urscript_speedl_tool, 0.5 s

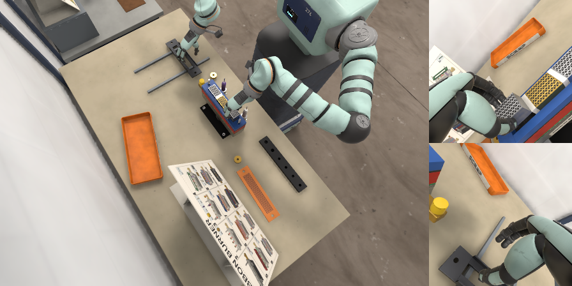R -82 835 648, 0 100 0, -82 0 -57, 47, tips 13 9 105, 18 69 106, 4 69 106. L 85 785 380, 0 100 0, 82 0 57, 24, tips 13 -21 104, 18 -57 105, 4 -58 105. Base. Camera 940, 2 95 32, 100 -2 0

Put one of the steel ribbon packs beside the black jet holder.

speedl(in_tool([0.195, 0.015, -0.117, 0.00, 0.00, 0.00]), a=5) # right
rq_move(117) # right
set_thumb([0.000, 0.002, -0.001]) # right
set_index([0.000, -0.001, 0.000]) # right
set_middle([0.000, -0.001, 0.000]) # right
speedl(in_tool([-0.022, 0.002, -0.111, 0.01, 0.01, 0.00]), a=5) # left
rq_move(226) # left
set_thumb([0.000, 0.000, 0.000]) # left
set_index([0.000, 0.000, 0.000]) # left
set_middle([0.000, 0.000, 0.000]) # left
set_base([0.000, 0.000, 0.000])
